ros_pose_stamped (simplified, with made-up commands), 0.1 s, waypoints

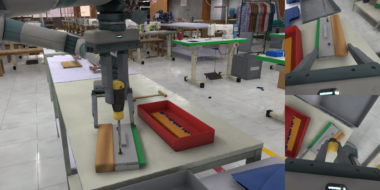R 517 -376 188, 0 0 -100, -92 -38 0, 31. L 544 -199 37, -15 -75 -64, -98 20 0, 111. Base. Camera 384 -969 389, 31 90 -31, 94 -33 -2
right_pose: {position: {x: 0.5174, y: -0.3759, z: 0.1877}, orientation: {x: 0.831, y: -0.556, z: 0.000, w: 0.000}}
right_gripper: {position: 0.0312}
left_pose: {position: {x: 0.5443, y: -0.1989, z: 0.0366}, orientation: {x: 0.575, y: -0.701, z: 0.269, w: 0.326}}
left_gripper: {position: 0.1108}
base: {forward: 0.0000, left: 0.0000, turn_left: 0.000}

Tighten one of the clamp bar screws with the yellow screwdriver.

right_pose: {position: {x: 0.5201, y: -0.3754, z: 0.1844}, orientation: {x: 0.601, y: -0.799, z: 0.003, w: 0.000}}
right_gripper: {position: 0.0000}
left_pose: {position: {x: 0.5449, y: -0.1993, z: 0.0369}, orientation: {x: 0.575, y: -0.701, z: 0.264, w: 0.330}}
left_gripper: {position: 0.1068}
base: {forward: 0.0003, left: 0.0004, turn_left: 0.000}
